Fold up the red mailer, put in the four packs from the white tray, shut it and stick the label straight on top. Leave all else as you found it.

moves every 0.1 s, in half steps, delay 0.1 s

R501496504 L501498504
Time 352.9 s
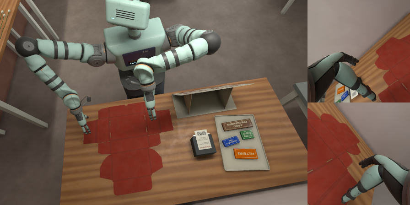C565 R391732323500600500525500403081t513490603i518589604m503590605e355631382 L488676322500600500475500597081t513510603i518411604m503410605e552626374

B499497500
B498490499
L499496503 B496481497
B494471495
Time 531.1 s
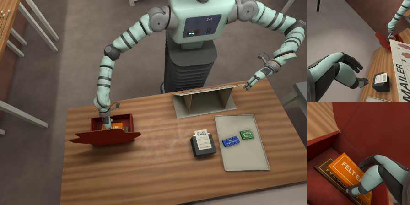C565 R424748321501600500501500400054t513506605i518572605m503573605e436678411 L610680352461587470566549557026t513480605i518441605m503441606e688667433

R504534501
R503520501t501508500i499494500
R503508501t500503500i500498500m500499500
Rt500499500i500501500m500501500
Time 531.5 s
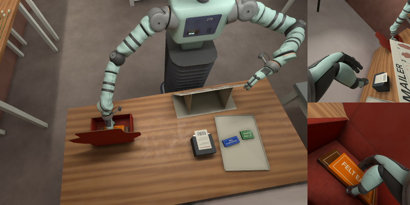C565 R424757321500600500501500400054t513506605i518572605m503573605e440685408 L611680352460587470566549557026t513480605i518441605m503441606e688666433

Rt500499500i500502500m500502500
Rt500498500i500502500m500502500
Rt500498500i500502500m500503500
Rt500494500i500505500m500506500
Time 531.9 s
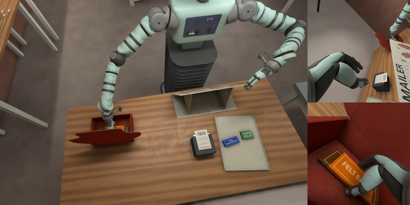C565 R424758321500600500501500400058t512504604i518574605m503575605e441685408 L611680352460587470566549557026t513480605i518441605m503441606e688667433

Rt500494500i500507500m500506500
hold
hold
hold
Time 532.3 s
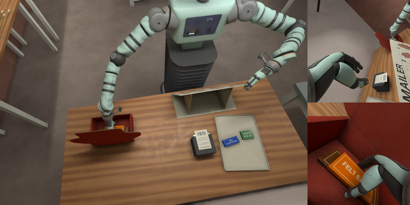C565 R424758321500600500501500400072t512497604i518581605m503581605e441685408 L611680352460587470566549557026t513480605i518441605m503441606e688667433

hold
R501492502
R501476502
R501456502
R503424503
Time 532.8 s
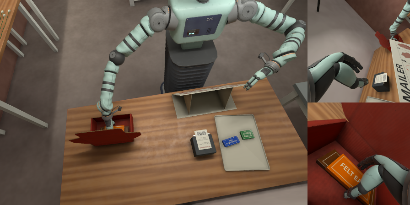C565 R424755320500600500501500400072t512497604i518581605m503581605e439684409 L611680352460587470566549557026t513480605i518441605m503441606e688667433

R506398505t500503500i500498500m500497500
R528398514500502500500t500505500i500495500m500495500
R556410524500508500500t500505500
R580428534499514498500t500504500i500496500m500496500
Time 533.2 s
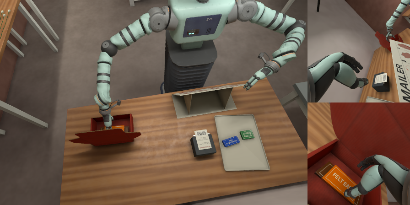C565 R428735322499600500499500400065t513501605i518578605m503578605e431671415 L610680352460587470566549557026t513480605i518441605m503441606e688667433

R594444539501518497500t500504500m500498500
R600450544501524497500t500501500
R599450542499530498500t500504500i500498500m500499500
R599450540500532500500t500499500i500499500
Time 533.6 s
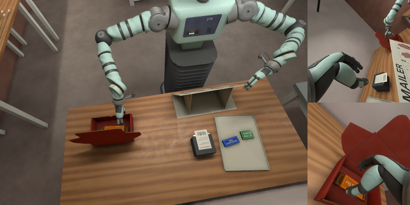C565 R449723331500600500483500401059t513504605i518575605m503575605e427659420 L611680352460587470566549557026t513480605i518441605m503441606e688667433

R594452539500532500500t500499500
R585456536499528498500
R570462530502524499500
R548474520502516499500
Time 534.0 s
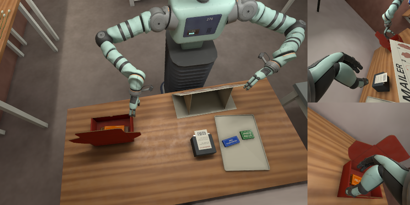C565 R468713338500600499461499408058t513504605i518574605m503575605e428658417 L611680352460587470566549557026t513480605i518441605m503441606e688667433

R529484512500508500500
R513490507500504500500
hold
hold
